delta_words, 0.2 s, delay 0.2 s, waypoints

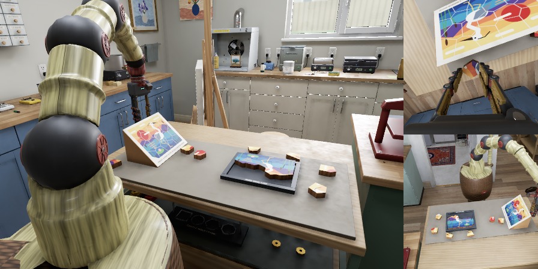R -290 380 1144, 1 100 0, -67 1 -74, 45. Base. Camera 1359, -1 38 93, 100 3 0

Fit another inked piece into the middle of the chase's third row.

R left 2 up 75 near 1 tipaway 0 close 9 B500499500
